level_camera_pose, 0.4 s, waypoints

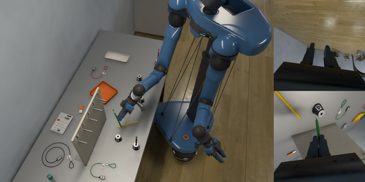R -139 1341 791, -57 66 -48, 20 -46 -87, 8. L 463 1380 538, 65 61 -46, 54 6 84, 30. Base. Camera 1476, -2 80 60, 100 2 0
R465835448443566452520454413008 L616845384565561454554506584030 B500500500

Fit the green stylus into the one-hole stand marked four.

R470835431438560449552483416000
